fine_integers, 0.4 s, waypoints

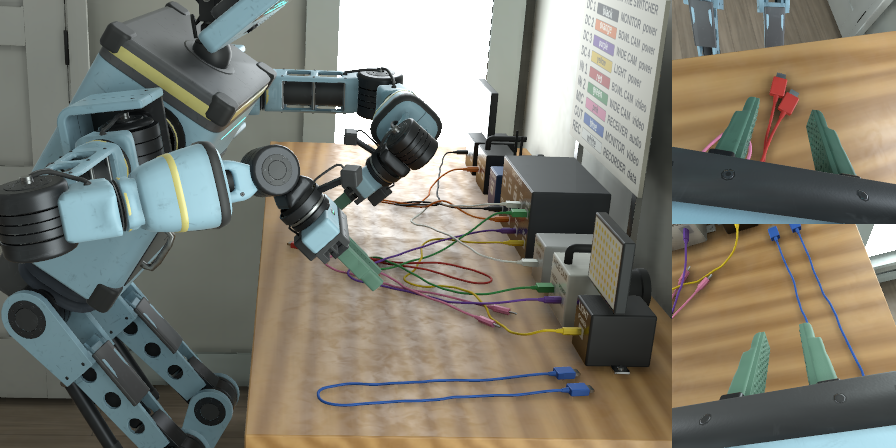R 483 -413 154, 69 14 -71, 19 -98 0, 30. L 355 58 88, -69 17 -71, 24 97 1, 47. Base. Camera 617 -1709 679, -14 93 -33, 99 16 4
48252,-41346,15354,-28223,-2675,-11654,3030,35464,5753,8756,-2778,-23430,-1283,4711,0,0,0

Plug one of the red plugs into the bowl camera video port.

48256,-41348,15364,-28221,-2675,-11658,3030,34197,5818,7909,-2625,-23423,-1232,3011,-11,-12,-1
